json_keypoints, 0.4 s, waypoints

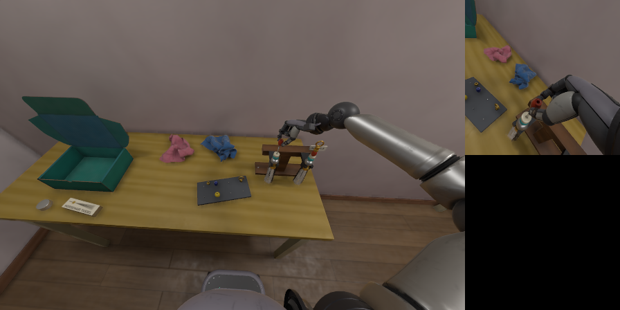R 544 -159 296, -15 38 -91, 93 37 0, 7, tips 13 25 104, 13 52 105, 6 38 53, -8 36 46. Base. Camera 128 2 694, 65 3 -76, 5 -100 0
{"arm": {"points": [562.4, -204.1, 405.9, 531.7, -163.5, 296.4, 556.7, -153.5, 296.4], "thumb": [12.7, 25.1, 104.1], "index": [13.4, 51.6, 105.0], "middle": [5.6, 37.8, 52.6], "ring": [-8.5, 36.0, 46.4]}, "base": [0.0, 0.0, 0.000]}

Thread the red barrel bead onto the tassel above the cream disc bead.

{"arm": {"points": [562.5, -203.1, 378.1, 534.4, -161.4, 268.6, 552.9, -153.8, 268.6], "thumb": [13.8, 34.2, 101.0], "index": [14.9, 42.1, 102.1], "middle": [5.6, 37.3, 53.3], "ring": [-8.4, 35.5, 46.7]}, "base": [-0.2, -0.1, 0.000]}
